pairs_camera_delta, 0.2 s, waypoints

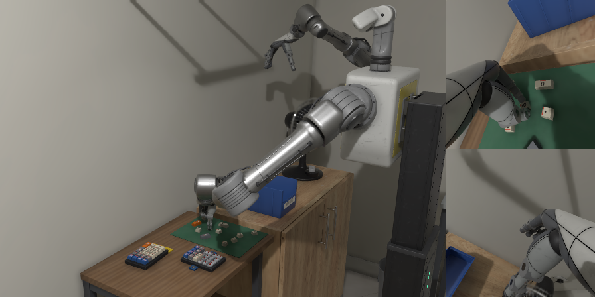R 234 -339 1981, -1 95 30, -80 -19 57, 104, tips 9 -10 133, 25 112 135, 7 113 135, -11 113 131. L -52 292 1833, -1 96 30, 4 30 -95, 4, tips 16 -35 134, 17 -63 136, 7 -47 75, -11 -43 66. Base. Camera 1647, 1 -95 -30

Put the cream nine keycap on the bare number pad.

R: position x=+0 y=+0 z=+0 thumb thumb_x=+0 thumb_y=+0 thumb_z=+0 index index_x=+0 index_y=+0 index_z=+0 middle middle_x=+0 middle_y=+0 middle_z=+0 ring ring_x=+0 ring_y=+0 ring_z=+0 | L: position x=+0 y=-12 z=-8 rotation rx=+0.0 ry=-2.4 rz=-0.8 grip=-4 thumb thumb_x=+1 thumb_y=-6 thumb_z=-1 index index_x=+1 index_y=+5 index_z=-2 middle middle_x=+0 middle_y=+0 middle_z=-1 ring ring_x=+0 ring_y=-1 ring_z=-1 | base forward=+0 left=+0 turn_left=+0.0
